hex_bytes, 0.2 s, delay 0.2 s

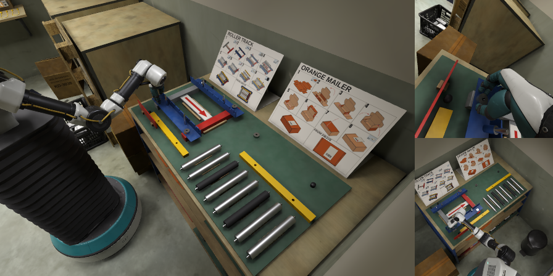R -315 696 957, 0 100 0, -42 0 91, 25, tips 14 26 125, 24 65 125, 6 66 126, -10 40 66, -21 39 60. Base. Camera 757, -5 73 68, 100 6 0

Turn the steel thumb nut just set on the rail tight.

88175C800800800800CCA80D813802800800800800800800800800800800800800800800800
